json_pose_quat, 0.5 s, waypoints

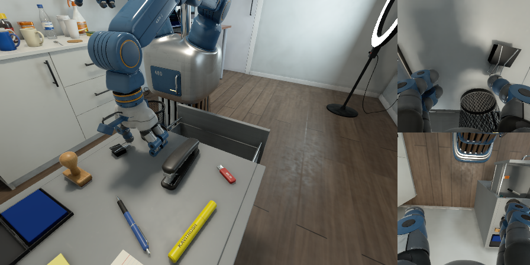R 409 -91 568, 0 0 -100, 0 100 0, 115, tips 0 -72 116, 15 70 117, -15 70 117. L 623 267 273, -6 3 -100, 5 -100 -4, 69, tips 0 47 115, 15 -45 117, -15 -45 117. Camera 879 565 569, -72 -38 -58, -48 88 3
{"right": {"position": [0.409, -0.091, 0.568], "rotation": [0.000, 0.000, 1.000, 0.000], "gripper": 0.115, "thumb": [0.000, -0.072, 0.116], "index": [0.015, 0.070, 0.117], "middle": [-0.015, 0.070, 0.117]}, "left": {"position": [0.623, 0.267, 0.273], "rotation": [0.018, -0.999, -0.024, 0.031], "gripper": 0.069, "thumb": [0.000, 0.047, 0.115], "index": [0.015, -0.045, 0.117], "middle": [-0.015, -0.045, 0.117]}}

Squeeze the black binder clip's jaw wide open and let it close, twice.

{"right": {"position": [0.410, -0.091, 0.568]}, "left": {"position": [0.626, 0.265, 0.293], "rotation": [0.029, -0.999, -0.025, 0.034], "thumb": [0.000, 0.047, 0.116], "index": [0.015, -0.046, 0.117]}}
